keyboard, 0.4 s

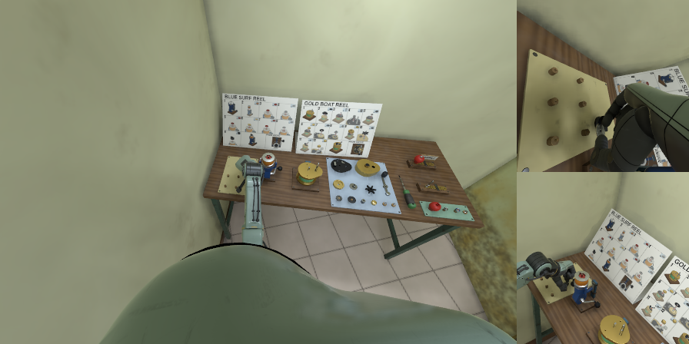R -45 836 615, 30 91 28, -62 -4 78, 8, tips 22 36 128, 24 74 131, 8 53 82, -13 49 73. Camera 884, 0 80 60, 100 0 0

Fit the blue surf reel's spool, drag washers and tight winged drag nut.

> d6 r47 e16 x3 index 0 -1 0 middle 0 0 -1 ring 0 1 0
